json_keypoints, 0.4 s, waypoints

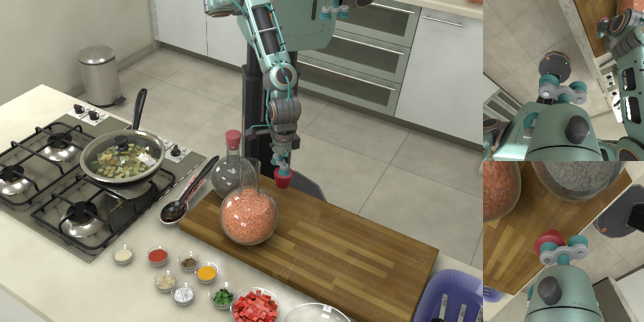R 628 -180 129, 0 0 -100, -99 -17 0, 0. L 488 -20 493, 0 0 -100, 0 -100 0, 40. Camera 1607 -517 999, -75 17 -64, 21 98 1
{"right": {"points": [627.4, -181.0, 248.9, 637.5, -178.7, 128.9, 617.8, -182.2, 128.9]}, "left": {"points": [488.1, -19.9, 612.7, 488.2, -49.9, 492.7, 488.2, 10.1, 492.7]}}

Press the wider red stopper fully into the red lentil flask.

{"right": {"points": [689.5, -220.8, 388.7, 696.4, -219.1, 268.5, 676.7, -222.5, 268.9]}, "left": {"points": [487.9, -19.9, 612.9, 487.9, -49.9, 492.9, 488.0, 10.1, 492.9]}}
